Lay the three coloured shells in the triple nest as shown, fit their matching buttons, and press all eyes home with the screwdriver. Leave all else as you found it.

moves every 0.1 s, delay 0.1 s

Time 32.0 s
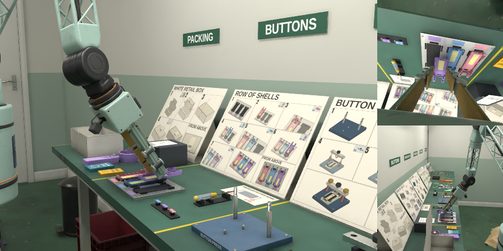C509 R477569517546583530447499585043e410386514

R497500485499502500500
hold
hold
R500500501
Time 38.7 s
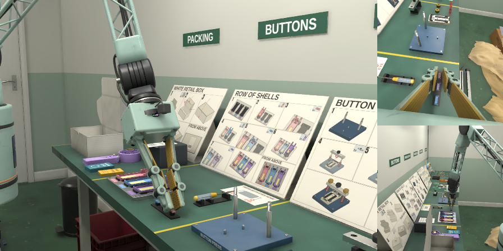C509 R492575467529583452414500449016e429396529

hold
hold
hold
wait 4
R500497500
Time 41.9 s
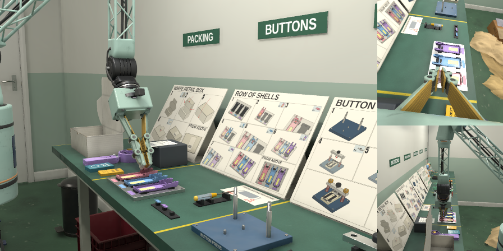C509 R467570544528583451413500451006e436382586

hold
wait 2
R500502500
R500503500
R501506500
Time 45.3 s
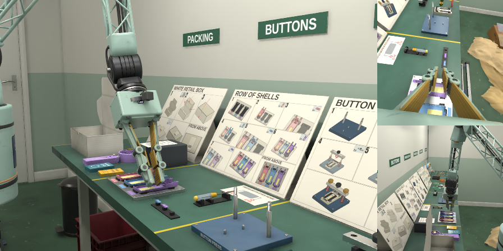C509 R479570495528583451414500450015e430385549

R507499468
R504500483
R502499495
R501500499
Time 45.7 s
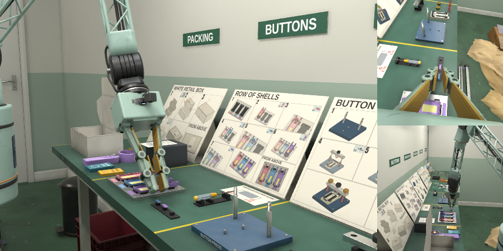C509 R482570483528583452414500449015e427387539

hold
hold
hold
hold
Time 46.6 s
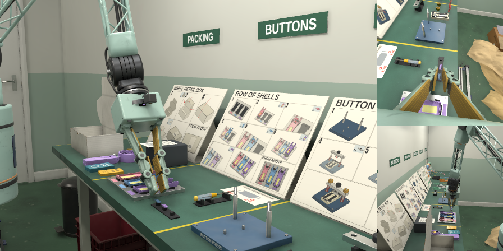C509 R482571483529582451414500449016e428388539

R500510500
R500510500
R500507500
R500504500
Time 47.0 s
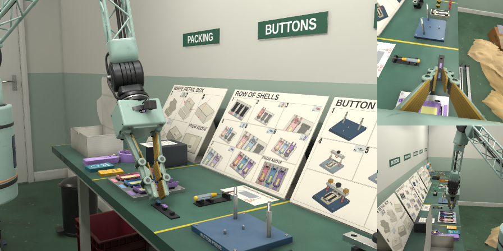C509 R482575483529582451414500450015e430391538

hold
hold
R500500500499500500484
hold
hold
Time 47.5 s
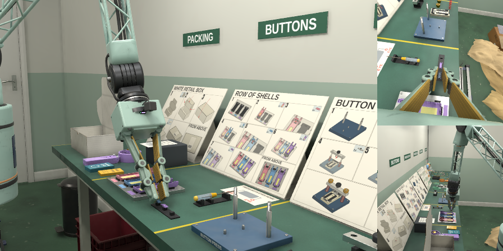C509 R482575483529582450414500449015e431392538

hold
hold
hold
hold
hold
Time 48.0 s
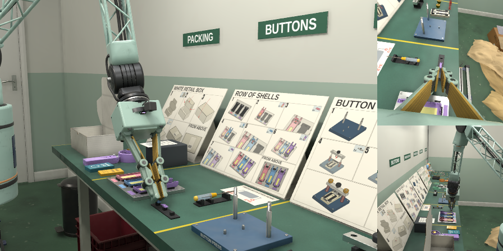C509 R482575483529582450414500450006e431392538

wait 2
R500497500
R500491500
R500487501
R499488503
R498492512
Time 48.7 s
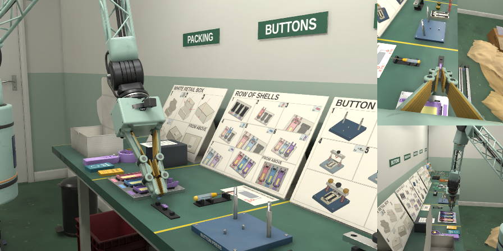C509 R482572483529582450414500449006e429389539

R497496525
R496499539500500500500
R493501550
R492501556
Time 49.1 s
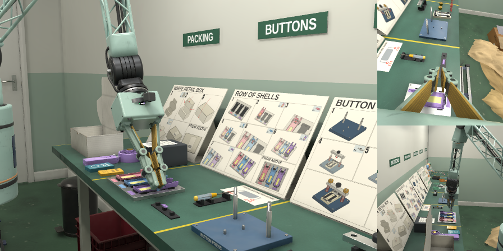C509 R481570493530582450414500449006e430386546

R493501558
R493501555501501501500
R493500551
R495500540
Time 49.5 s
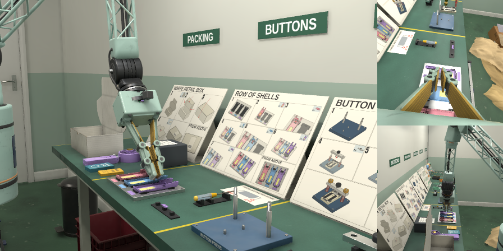C509 R478570517530581450414501450006e434385564

R497501525
R499501511
R500501503
R500500501
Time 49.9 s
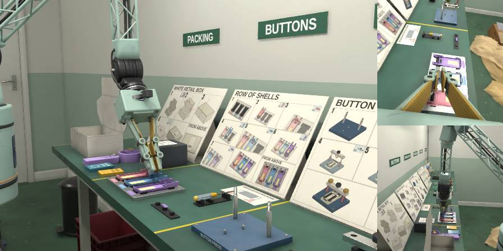C509 R476570529529582450413500450006e436384574

hold
hold
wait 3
R500501500
R500503500
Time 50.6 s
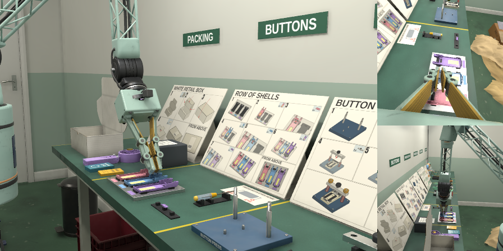C509 R476570529529582451413500450006e436384574

R500506500
R500508500
R500506500
R500503500
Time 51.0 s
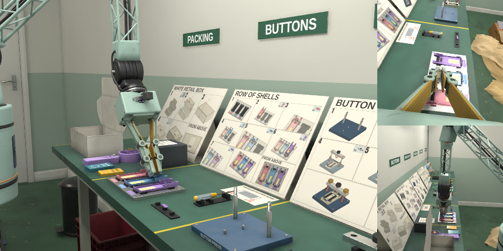C509 R476572529529582451413500450006e437386574

hold
R500501500
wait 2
R500500500500500500510
R500500500500500500506
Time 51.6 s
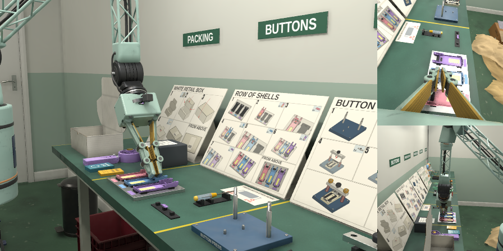C509 R476573529529582451413500450006e438387573

hold
hold
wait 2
R500495500
R500490500
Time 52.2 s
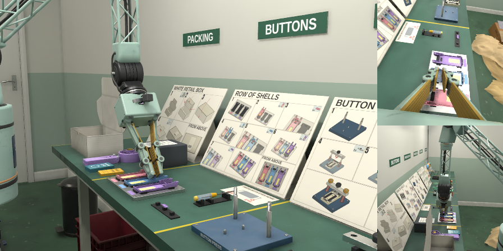C509 R476573529529582451413500450012e438387573

R500489497
R502493491500500500503
R505497478
R507499465
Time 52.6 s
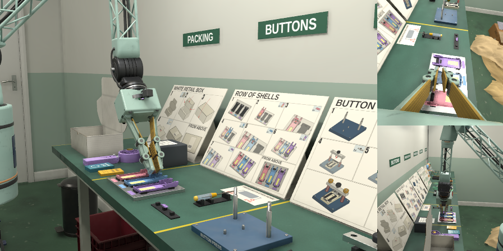C509 R476569528529582451414500450014e435383573

R509501455500500500500
R509501450
R510500448499499499500
R510499448
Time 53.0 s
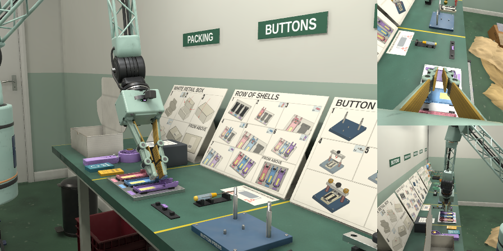C509 R480570510528582451413500450016e433385559

R511499448
R511500448499499499500
R509500452498499499500
R508500459
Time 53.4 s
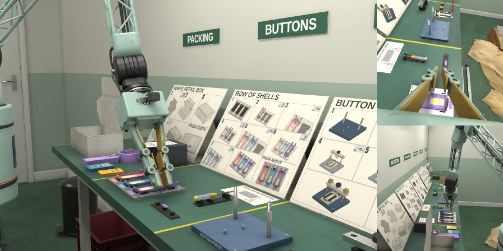C509 R484570488529582451414500449016e429387543

R506499473
R503499486
R501499495
hold
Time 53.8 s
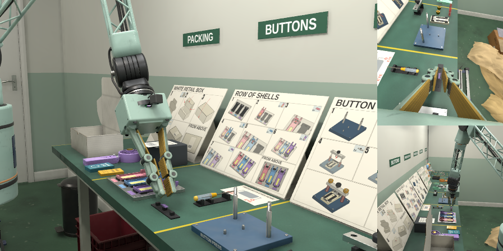C509 R487570475529582450414500449016e427389535

hold
hold
hold
hold
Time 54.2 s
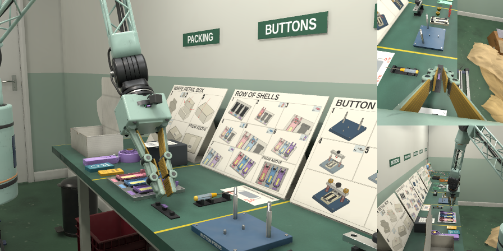C509 R487570475530581450414500449016e427390535

hold
R500501500
R500503500
R500506500
R500509500
R500510500
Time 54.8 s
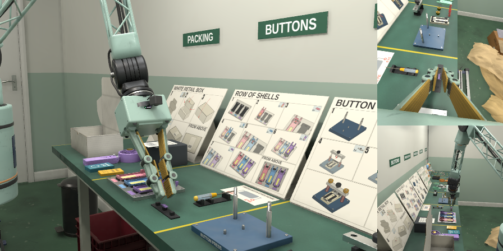C509 R487571475530581450414500449016e428391535

R500510500
R500507500
hold
R500501500
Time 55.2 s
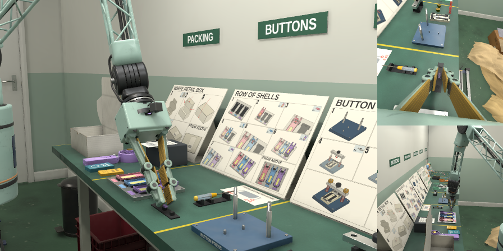C509 R487575475530581449414500449015e430394534

hold
hold
hold
R500500500500501500484
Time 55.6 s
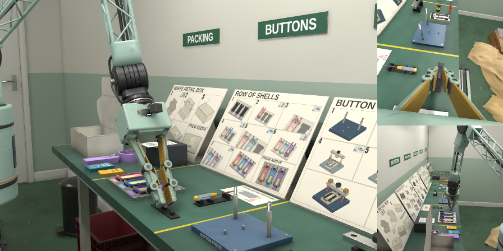C509 R487575475530581449414500449015e430394534

hold
hold
hold
hold
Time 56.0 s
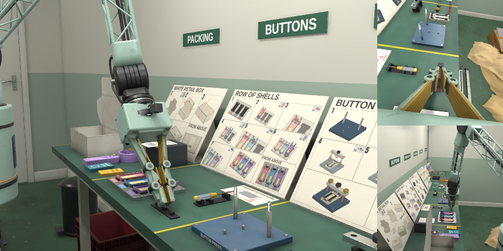C509 R487575475530581449414500449007e431394534

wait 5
R500499500
R500494500
R500490500
R500487501
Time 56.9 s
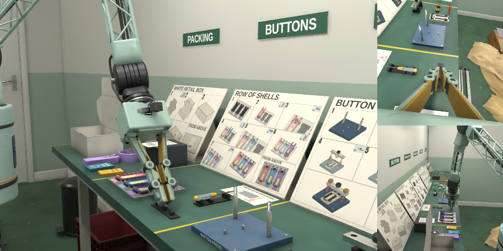C509 R487574475530581449414500449006e430394534

R500488503
R499493513
R499498524
R498500538
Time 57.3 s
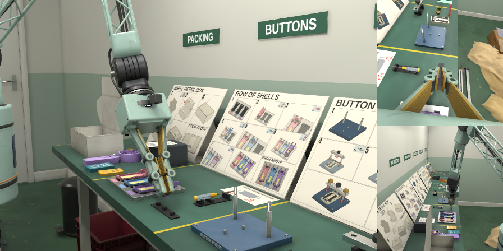C509 R487570479530581450414500449006e428389537

R497500548
R497500553
R497501552500500501500
R497502548
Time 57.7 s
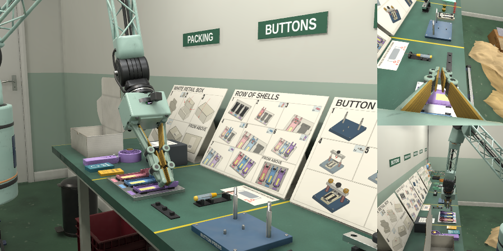C509 R485570499530580449414500449006e432387550

R497502542
R498501528
R499501515
R500501505
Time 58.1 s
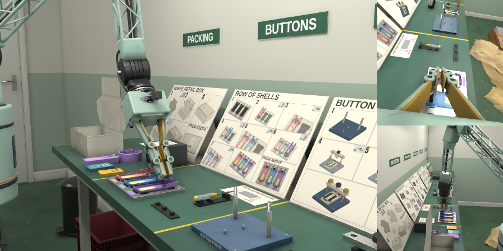C509 R484570514530580448414499449006e436387563

hold
R500500500
R500500500
hold
hold
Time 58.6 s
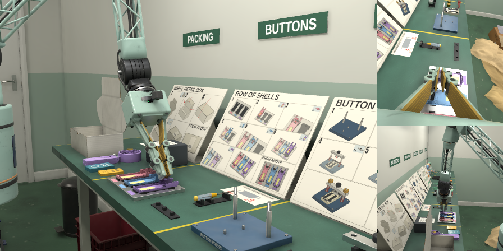C509 R484570515530581449414500449006e435386564

hold
R500501500
R500503500
R500506500
R500507500
R500506500
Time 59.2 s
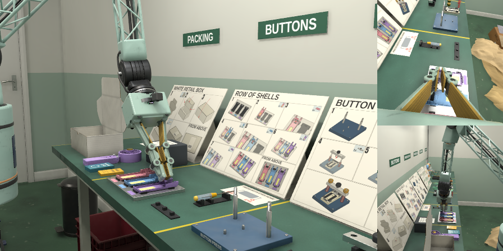C509 R484572515530581449414499449006e436387564

R500504500
hold
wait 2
R500500500500500500510
R500500500500500500506
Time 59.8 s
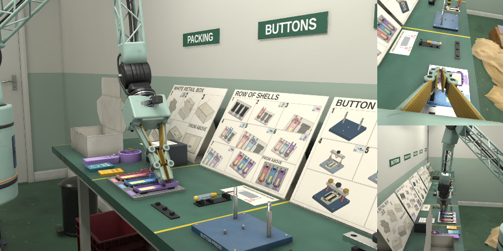C509 R484573515530581449414499449006e438389563

hold
hold
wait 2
R500495500
R500490500
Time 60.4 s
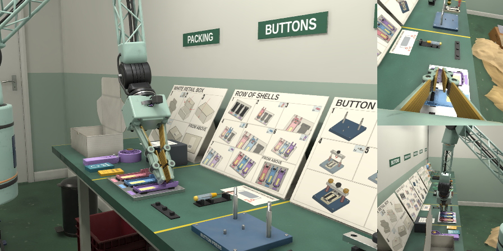C509 R484573515530581449414499449013e438389563

R501489499501501499500
R502492498503503497511
R506494494508508496500
R510494492513513494500
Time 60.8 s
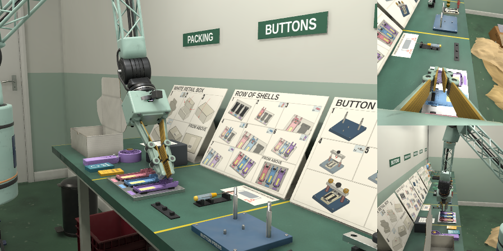C509 R485569514530581450413502451013e435385563

R514494490518517493500
R514494489521518492500
R515494488522518491500
R515494487523518491500
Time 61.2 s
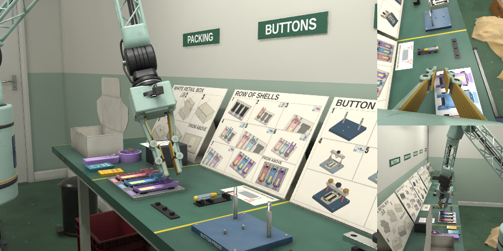C509 R490567511528588462405519475024e429381555

R516494488523518491500
R516495488523517491500
R517496488523516491500
R519495486523516491500
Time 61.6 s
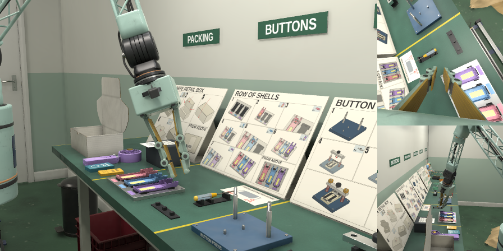C509 R495566506531594483406533510024e423380542

R520495485524516491500
R518498486525515491500
R517501487525515490500
R517502487524515489500
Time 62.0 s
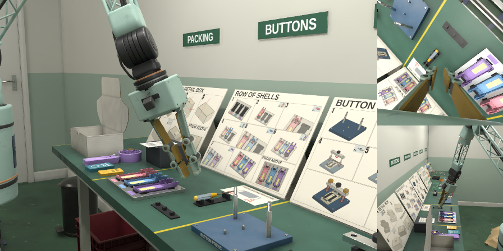C509 R502565501539592505416533543024e419385528

R516503487524514489500
R515504487525514489500
R515506487526513489500
R516507488525512489500
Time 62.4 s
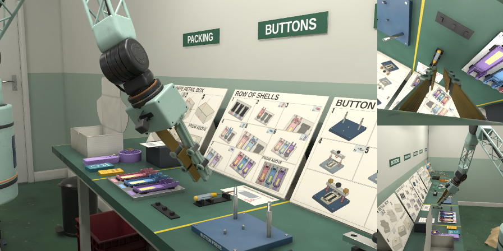C509 R509566496553581525432523570024e417396512

R514507488523511490500
R512505490521510490500
R508504492515507492500
R504503496508504494500
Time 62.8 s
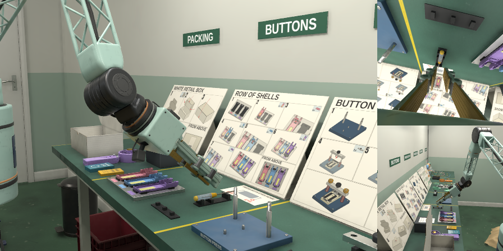C509 R515569491566564539447504585024e417411497

R502501499
hold
hold
hold
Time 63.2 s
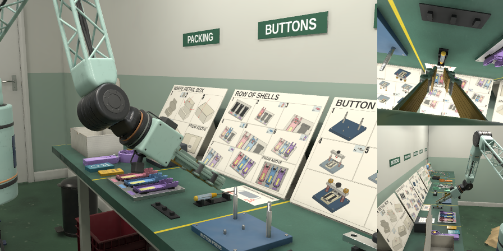C509 R516569490571558541450500587024e417416494

R500501500501500500500
hold
R500500500
hold
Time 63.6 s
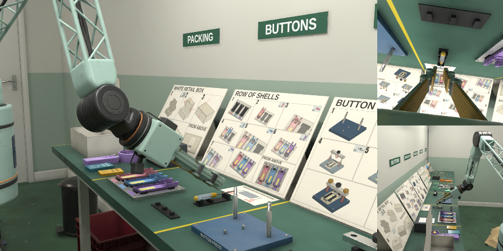C509 R516570490571557541450500587024e417416493

hold
hold
R500501500
R500504501
R500508501
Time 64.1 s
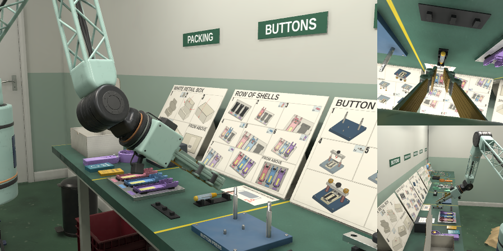C509 R516570490571557541450500587024e417416493

R500512500
R500515500
R500515500
R501510500
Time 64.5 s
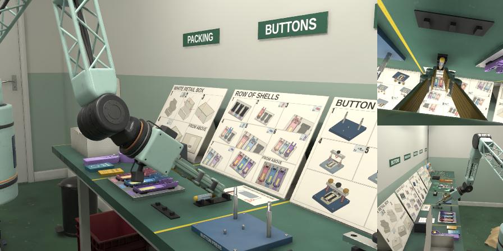C509 R516575491571557541450500586024e419420492

R500505500
hold
hold
R500500500
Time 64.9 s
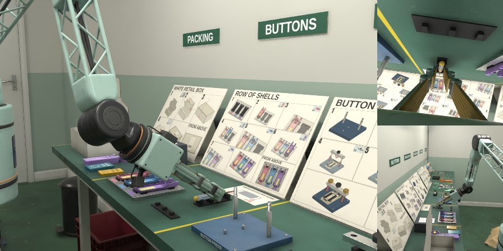C509 R516577490571557541450500587024e419422491

hold
R500500500500500500476
hold
hold
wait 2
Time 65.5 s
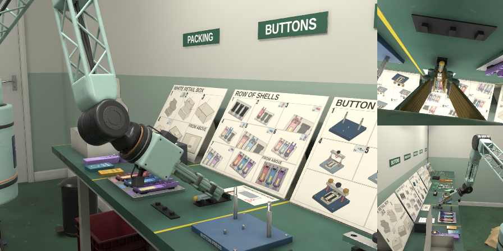C509 R516577490571557541450500587011e419422492

hold
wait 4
R500499500
R500495500
R500491500
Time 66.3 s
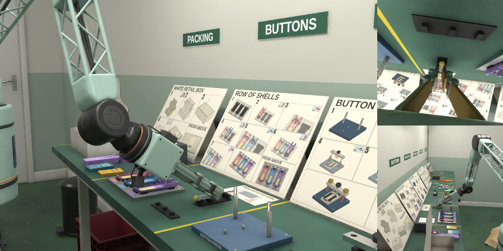C509 R516577490571557541450500587011e419422492

R500484500
R500479500499499500500
R498483501497495499500
R496491503493491497500
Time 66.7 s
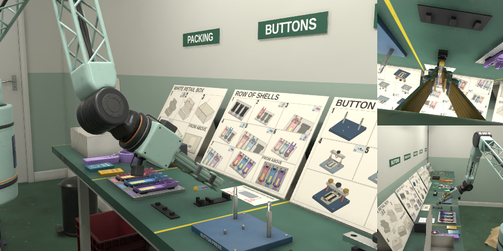C509 R516570491571558541449501586011e418417493

R491495506486483492500
R486494509479475488500
R483493511474470487500
R482494512472468487500
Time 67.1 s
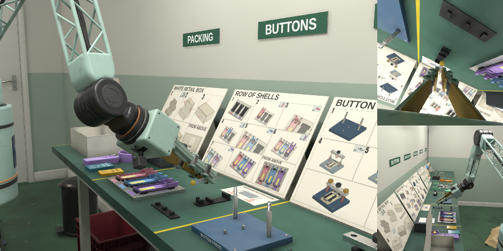C509 R512567493567559546430529565011e416414494

R481493512471467487500
R482493512471467487500
R482494513471466487500
R482494512472467487500
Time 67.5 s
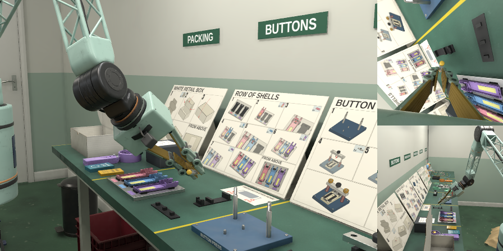C509 R504564499558566548422562508011e414406497

R482494512472467487500
R482494512472468487500
R483494512473470489500
R484494510475472489500
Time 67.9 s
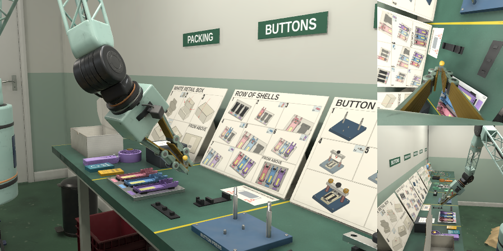C509 R496562504551574544448567448011e411397504

R485494510476473490500
R486495509477475490500
R487495510478476491500
R487495509480477491500
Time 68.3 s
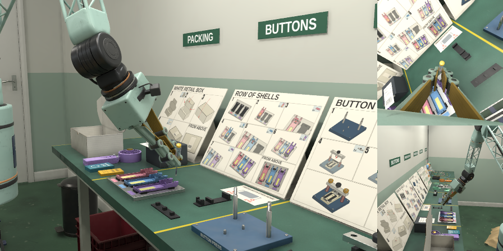C509 R490559508549579536485548414011e409388511

R488496508481479492500
R489496507482480492500
R489498507483480492500
R489501507483481492500
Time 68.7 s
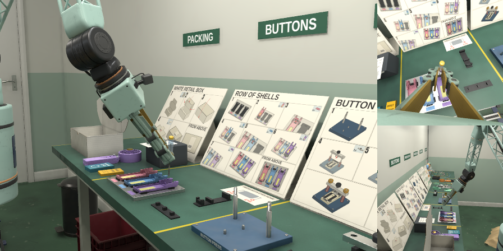C509 R485557511550582529519522404011e406381517

R490503507485483493500
R494504505490489496500
R497503502495494498500
R499503501498497500500
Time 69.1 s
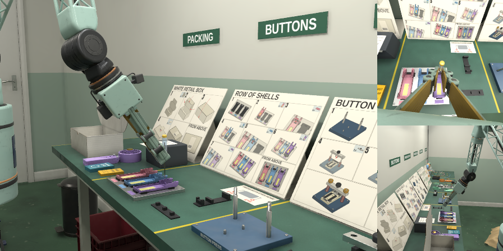C509 R481558513552582524540501408011e406378519

R499501500
hold
hold
hold
hold
